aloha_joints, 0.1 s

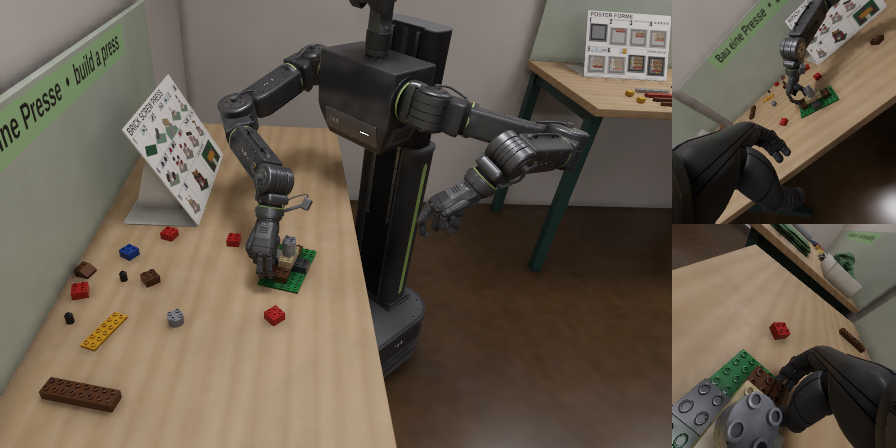R joints 75 -1 -92 74 53 -61 50, 519 159 32, -10 -3 -99, 83 55 -10, 26, tips 12 20 104, 20 58 105, 4 58 105, -8 36 47, -19 35 43. L joints 100 119 -87 122 112 -71 -32, 309 438 202, 0 -1 -100, -82 58 0, 40, tips 13 -13 104, 20 -66 105, 5 -65 105, -8 -34 55, -17 -32 50. Torso joints 615. Base. Camera 1035 836 737, -60 -57 -56, -72 69 8
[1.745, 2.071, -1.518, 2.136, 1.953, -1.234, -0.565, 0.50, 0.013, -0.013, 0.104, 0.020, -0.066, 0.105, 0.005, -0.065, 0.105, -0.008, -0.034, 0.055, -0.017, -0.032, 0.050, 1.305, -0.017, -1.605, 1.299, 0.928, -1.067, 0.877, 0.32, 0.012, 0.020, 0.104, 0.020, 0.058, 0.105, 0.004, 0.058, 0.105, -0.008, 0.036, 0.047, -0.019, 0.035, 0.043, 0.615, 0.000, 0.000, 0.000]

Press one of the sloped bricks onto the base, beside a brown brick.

[1.745, 2.071, -1.518, 2.136, 1.953, -1.234, -0.565, 0.50, 0.013, -0.013, 0.104, 0.020, -0.066, 0.105, 0.005, -0.065, 0.105, -0.008, -0.034, 0.055, -0.017, -0.032, 0.050, 1.298, -0.017, -1.608, 1.294, 0.924, -1.059, 0.874, 0.14, 0.016, 0.053, 0.090, 0.018, 0.040, 0.099, 0.004, 0.041, 0.098, -0.008, 0.036, 0.047, -0.018, 0.035, 0.043, 0.615, 0.000, 0.000, 0.000]
